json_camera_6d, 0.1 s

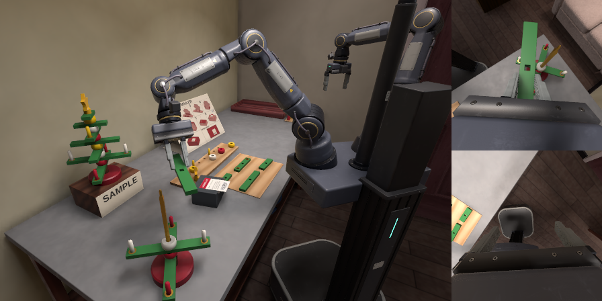R 573 -331 1253, 1 89 45, 96 -14 24, 110. L -133 39 685, 23 97 -10, -92 18 -33, 29. Base. Camera 656, -1 -89 -45
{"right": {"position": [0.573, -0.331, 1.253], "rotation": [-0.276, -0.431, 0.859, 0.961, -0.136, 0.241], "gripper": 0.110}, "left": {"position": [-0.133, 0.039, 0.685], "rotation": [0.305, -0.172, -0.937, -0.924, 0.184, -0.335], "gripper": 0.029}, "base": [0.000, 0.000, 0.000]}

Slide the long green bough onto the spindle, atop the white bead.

{"right": {"position": [0.574, -0.331, 1.253], "rotation": [-0.276, -0.431, 0.859, 0.961, -0.135, 0.241], "gripper": 0.110}, "left": {"position": [-0.143, 0.042, 0.649], "rotation": [0.182, -0.154, -0.971, -0.972, 0.118, -0.201], "gripper": 0.000}, "base": [0.000, 0.000, 0.000]}
